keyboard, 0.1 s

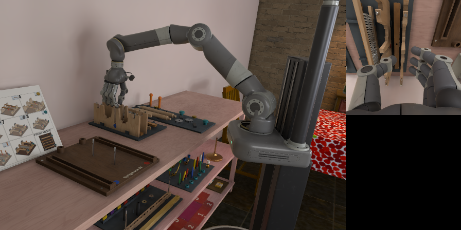R -255 382 1349, -1 100 0, -52 0 -86, 34, tips 0 -30 176, 30 27 178, 0 27 178, -30 27 178. Base. Camera 543, 3 30 95, 100 -9 0

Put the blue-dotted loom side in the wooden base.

> f8 x9
